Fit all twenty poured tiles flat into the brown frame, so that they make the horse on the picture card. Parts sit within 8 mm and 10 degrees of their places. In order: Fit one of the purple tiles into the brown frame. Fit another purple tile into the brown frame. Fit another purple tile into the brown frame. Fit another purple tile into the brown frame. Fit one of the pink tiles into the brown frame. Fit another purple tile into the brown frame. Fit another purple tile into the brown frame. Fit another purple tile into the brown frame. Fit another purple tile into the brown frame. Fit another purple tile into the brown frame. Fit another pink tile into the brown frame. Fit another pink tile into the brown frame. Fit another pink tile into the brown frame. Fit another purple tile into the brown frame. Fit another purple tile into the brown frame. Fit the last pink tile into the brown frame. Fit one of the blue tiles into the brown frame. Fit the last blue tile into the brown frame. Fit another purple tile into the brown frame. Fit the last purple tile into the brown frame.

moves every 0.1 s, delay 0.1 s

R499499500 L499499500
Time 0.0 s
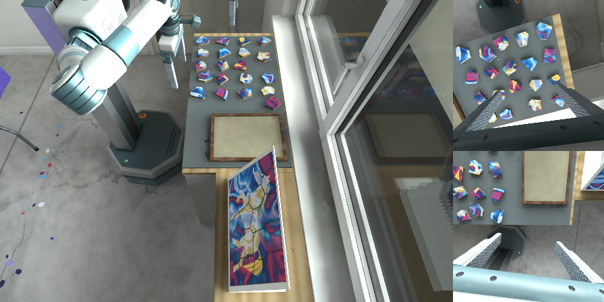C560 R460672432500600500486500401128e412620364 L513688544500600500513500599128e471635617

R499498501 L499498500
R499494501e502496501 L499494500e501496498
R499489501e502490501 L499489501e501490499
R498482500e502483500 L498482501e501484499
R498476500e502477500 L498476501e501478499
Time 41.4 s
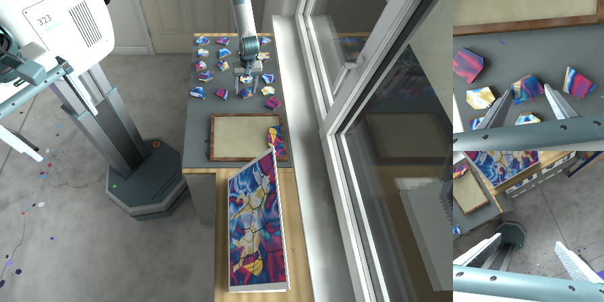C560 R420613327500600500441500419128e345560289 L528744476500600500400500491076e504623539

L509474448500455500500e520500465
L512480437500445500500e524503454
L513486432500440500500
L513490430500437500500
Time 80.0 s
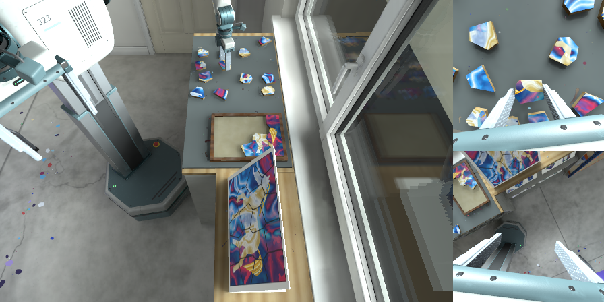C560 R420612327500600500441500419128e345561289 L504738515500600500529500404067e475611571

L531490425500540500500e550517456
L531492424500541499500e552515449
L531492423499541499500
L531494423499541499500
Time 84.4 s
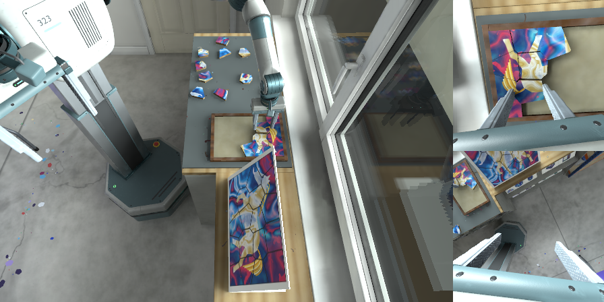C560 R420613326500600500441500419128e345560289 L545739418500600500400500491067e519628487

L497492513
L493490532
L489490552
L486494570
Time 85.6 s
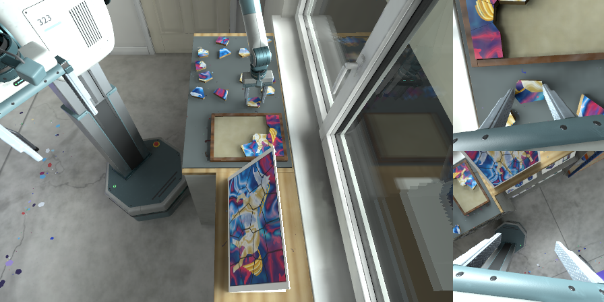C560 R420613326500600500441500419128e345561289 L538744459500600500400500491067e512625522

L498503501500501500519
hold
hold
L499499500500500500500
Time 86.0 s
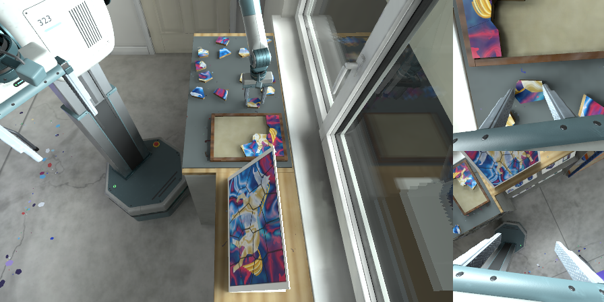C560 R420613327500600500441500419128e345560289 L538745459500600500400500492067e512625521

L499499500
hold
hold
hold
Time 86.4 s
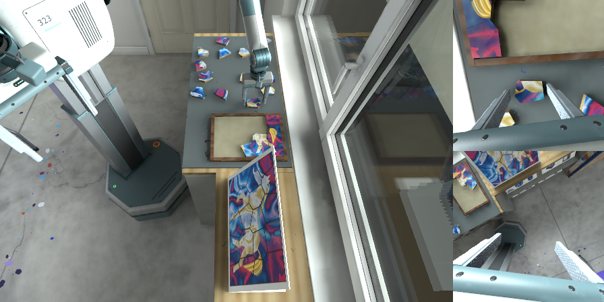C560 R420613327500600500441500419128e345561289 L538745459500600500400500492086e512625521

hold
L499495500
L499491500
L499487500
L499485500
L499488500
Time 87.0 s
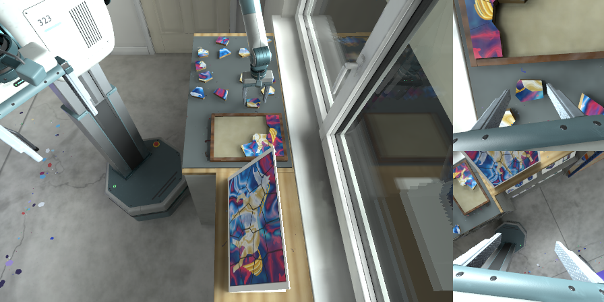C560 R420613327500600500441500419128e345561289 L538742459500600500400500492086e512624523

hold
hold
hold
hold
L498504501500499500500
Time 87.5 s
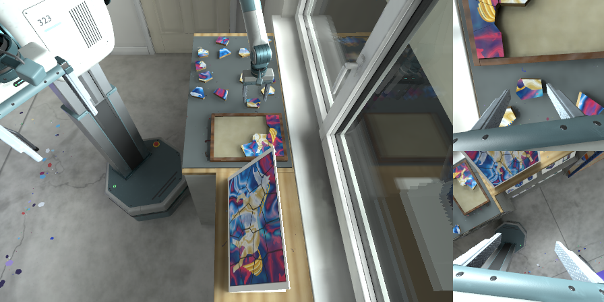C560 R420613327500600500441500419128e345561289 L538741459500600500400500492086e512623523

L499509502500498500500
L499511503
L499510502
L499508501
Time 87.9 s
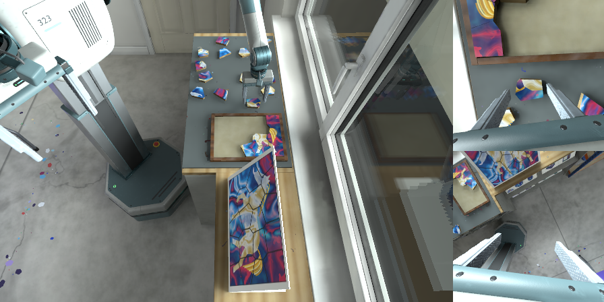C560 R420613327500600500441500419128e345561289 L538744459500600500401500490086e512625522

L499506500
L499504500
L499502500500500500460
L499500501500500500460
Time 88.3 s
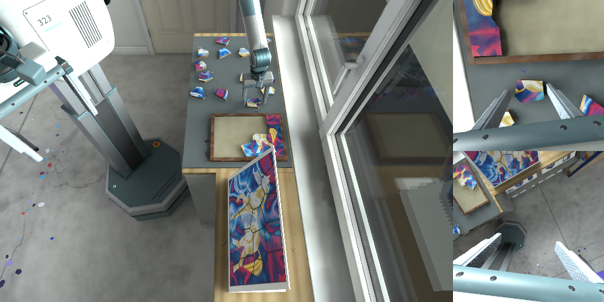C560 R420613327500600500441500419128e345561289 L538746459500600500401500490085e512626522

L499499501500500500460
L499499501500500500490
L499498500500500500490
L499493500500500500490
L499487497
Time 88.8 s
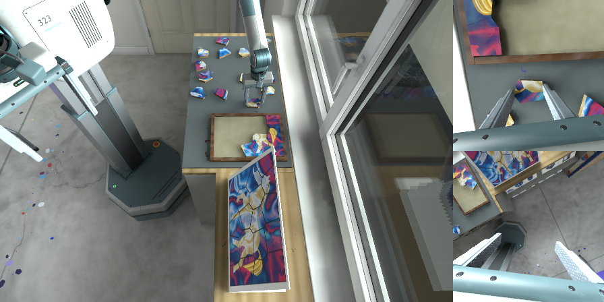C560 R420613327500600500441500419128e345561289 L538746459499600500401499490067e512626522

L501478487
L503472474
L506473456
L509478442e516496453
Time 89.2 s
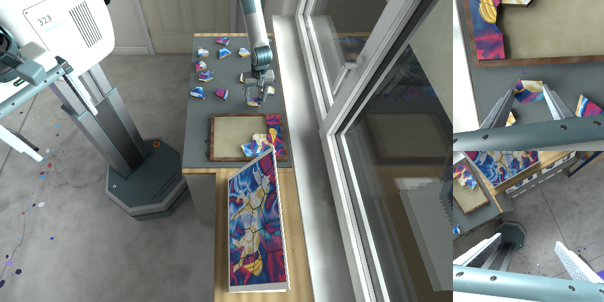C560 R420613327500600500441500419128e345560289 L539740455500600500401500490067e513624519

L510488432e517500441
L511495428500500499500
L510502432
L508505441
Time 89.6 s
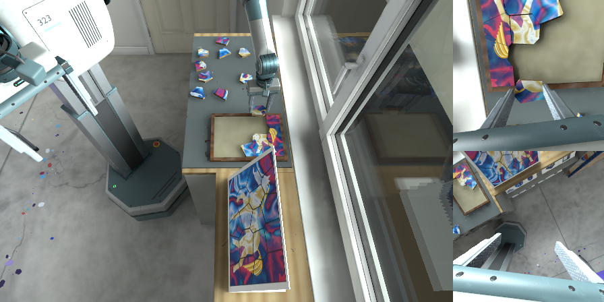C560 R420613326500600500441500419128e345560289 L542736437499600500401499490067e517624505

L505507457
L503508473
L501506486
hold
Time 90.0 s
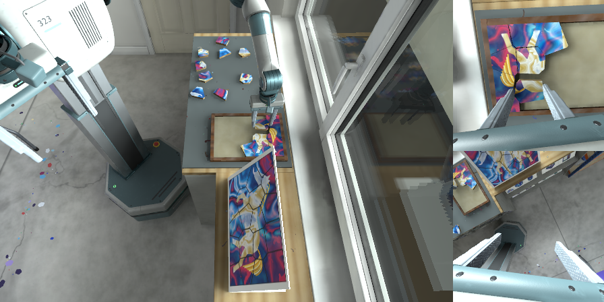C560 R420613326500600500441500419128e345560289 L544738421500600500401500490067e519627490

L500501499
hold
hold
hold
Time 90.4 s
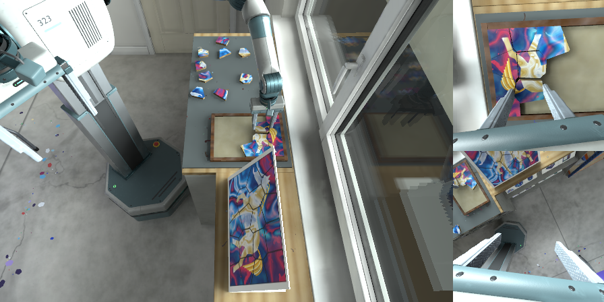C560 R420613326500600500441500419128e345560289 L545739419500600500401500490067e519628488

hold
hold
hold
L499499502
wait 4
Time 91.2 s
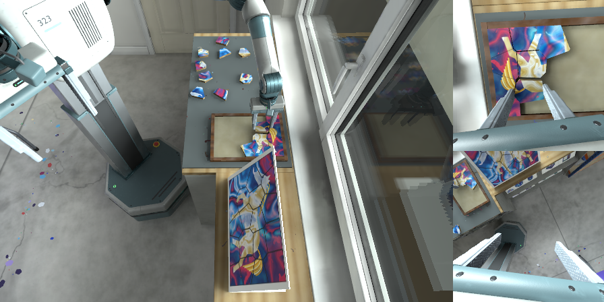C560 R420613326500600500441500419128e345560289 L544740419500600500401500490067e519628489

L499501500
L499503499
L499505499
L499505499
L500505499
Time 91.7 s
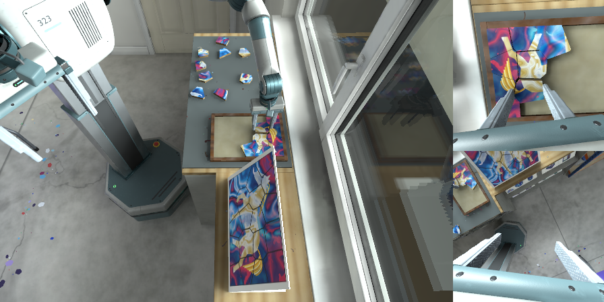C560 R420613326500600500441500419128e345560289 L545741419500600500401500490067e519629488

L501504499
L502503499
L502502499
hold
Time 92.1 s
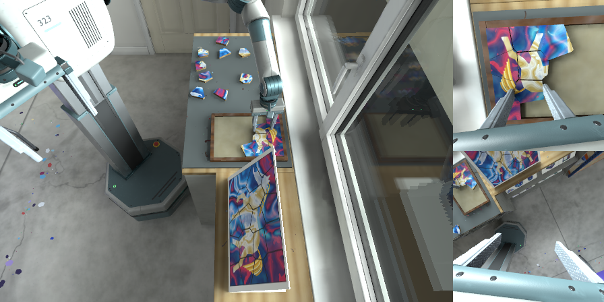C560 R420613326500600500441500419128e345560289 L545743419500600500401500490067e518630487

hold
hold
hold
L500500500500501500510
L500500500500501500508
